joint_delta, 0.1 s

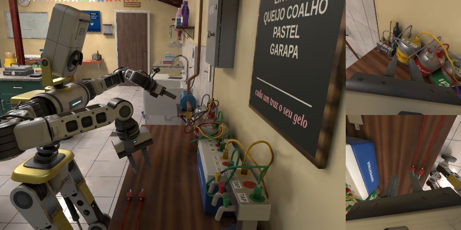R joints 106 69 -96 112 -83 78 -75, 448 -271 153, 26 19 -95, -84 -45 -32, 32. L joints 113 68 -99 132 44 -95 89, 474 328 254, 77 42 -48, 49 -87 1, 32. Torso joints 407. Base. Camera 619 -1019 553, -10 95 -28, 99 11 2

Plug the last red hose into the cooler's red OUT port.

R476521505531552477549500 B500500500
